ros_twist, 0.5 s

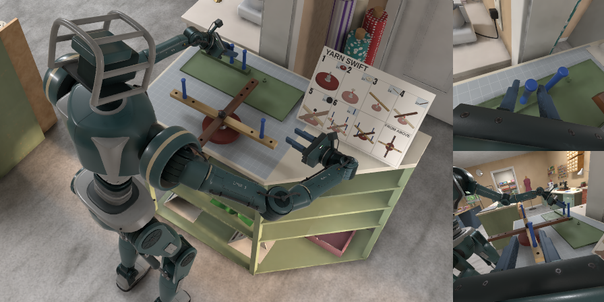R 479 -333 191, -1 100 -8, 100 1 0, 38. L 728 155 87, 70 -35 -62, -46 -89 -1, 34. Base. Camera -477 -877 1598, 44 39 -81, 67 -74 1

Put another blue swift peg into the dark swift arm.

right_twist: {linear: {x: 0.000, y: 0.000, z: 0.000}, angular: {x: 0.00, y: 0.00, z: 0.00}}
right_gripper: {position: 0.038}
left_twist: {linear: {x: 0.001, y: -0.001, z: -0.002}, angular: {x: 0.00, y: 0.00, z: 0.00}}
left_gripper: {position: 0.014}
cmd_vel: {linear: {x: 0.000, y: 0.000}, angular: {z: 0.000}}
